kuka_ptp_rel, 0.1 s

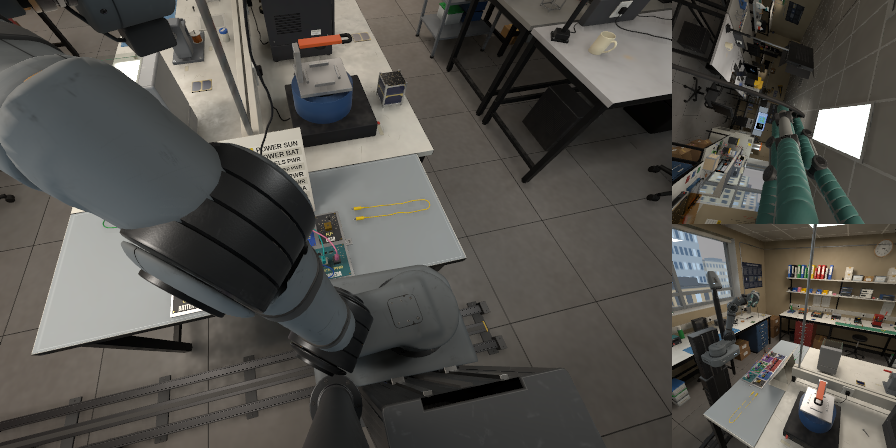R joints -94 40 7 67 -149 145 -133, 376 138 1630, 54 -84 -7, 75 44 50, 15. Torso joints 894. Base. Camera 2 157 1708, 46 -8 -89, -17 -98 0

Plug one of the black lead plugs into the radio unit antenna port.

PTP_REL {A1 0.22, A2 -0.11, A3 -0.10, A4 0.11, A5 0.24, A6 -0.20, A7 0.18}
GRIP(10.1)
SET_base({forward 0.5, left -7.4, turn_left 0.00})
